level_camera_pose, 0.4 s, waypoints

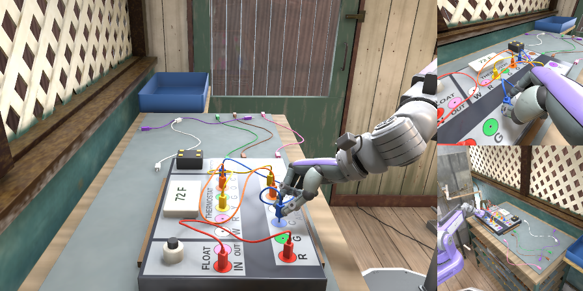R 124 377 574, -56 77 -30, -45 3 89, 0, tips 14 38 122, 16 62 122, 7 33 76, -8 29 68, -17 31 61. Base. Camera 467, 0 40 92, 100 0 0
R531594394444577470455503589000t500500500i500500500m500500500r500500500l500500500 B500500500

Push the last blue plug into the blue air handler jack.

R531595393461590478456503590000t501506498i501496499r500500498l501501501
